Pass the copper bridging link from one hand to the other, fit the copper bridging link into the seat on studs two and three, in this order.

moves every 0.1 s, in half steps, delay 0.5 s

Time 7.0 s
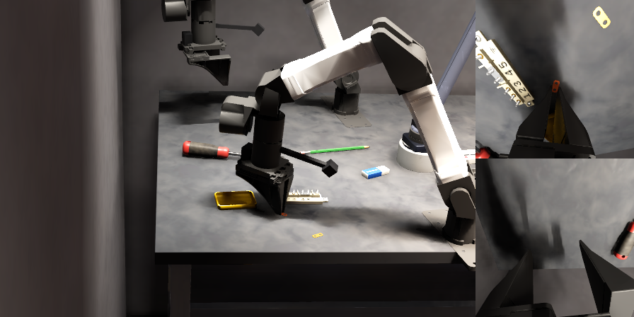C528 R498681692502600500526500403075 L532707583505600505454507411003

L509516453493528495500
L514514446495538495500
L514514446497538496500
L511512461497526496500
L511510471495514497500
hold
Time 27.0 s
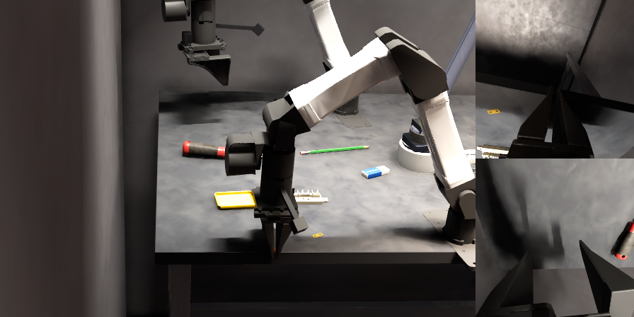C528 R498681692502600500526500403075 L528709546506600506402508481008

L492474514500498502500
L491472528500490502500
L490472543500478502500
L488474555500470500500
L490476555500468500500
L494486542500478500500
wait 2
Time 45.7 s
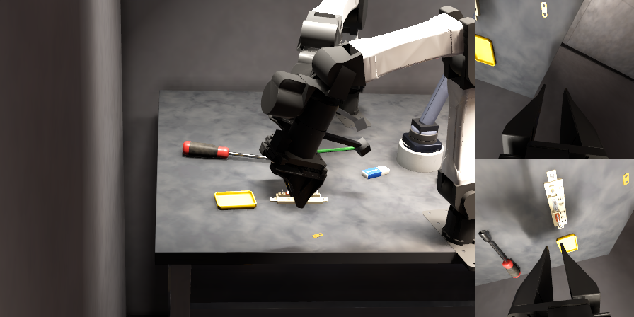C528 R537685601461591487507488401020 L534681549473596504535513407029

hold
hold
hold
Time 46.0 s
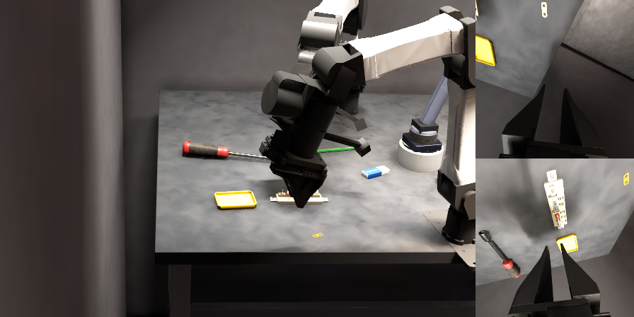C528 R537685601461591487507488401020 L534681549473596504535513407029

done
